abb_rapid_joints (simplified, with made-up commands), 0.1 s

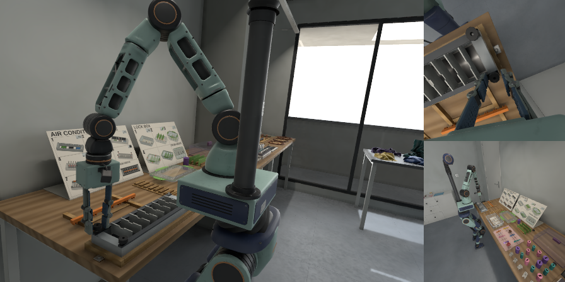R joints -24 32 22 129 -30 23 81, 300 260 836, 1 2 -100, 17 99 2, 36. Torso joints 359. Base. Camera -252 676 1211, 44 -88 -17, -89 -46 8
MoveAbsJ [-24.0,31.8,22.3,128.7,-30.2,23.2,80.6], v10, fine, tool0;
g_MoveTo 35.6;
Set_torso [358.5];
Set_base [0.0,0.0,0.0];

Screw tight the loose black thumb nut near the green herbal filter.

MoveAbsJ [-16.7,33.8,30.4,128.3,-38.7,26.0,59.1], v400, fine, tool0;
Set_base [-0.1,0.2,0.0];
